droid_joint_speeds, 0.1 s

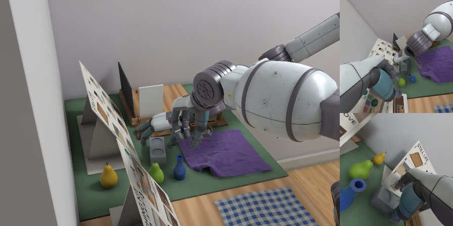R joints 67 13 -65 80 -4 -71 50, 843 45 62, 28 -27 -92, 96 17 24, 72, tips 21 12 154, 30 104 155, 6 105 155. L joints 101 61 -91 101 90 -46 -12, 726 250 235, 0 1 -100, -65 76 0, 23, tips 22 -36 154, 30 -80 155, 6 -80 154. Torso joints 498. Base. Camera 706 1078 807, 8 -85 -51, -100 -10 1

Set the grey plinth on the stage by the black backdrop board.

[-0.09, -0.04, -0.02, -0.14, -0.11, 0.13, 0.07, 0.39, 0.000, 0.000, 0.000, 0.000, 0.000, 0.000, 0.000, 0.000, 0.000, 0.00, 0.01, 0.00, 0.01, 0.00, 0.00, 0.00, 0.80, 0.000, 0.000, 0.000, 0.000, 0.000, 0.000, 0.000, 0.000, 0.000, 0.000, 0.000, 0.000, 0.00]
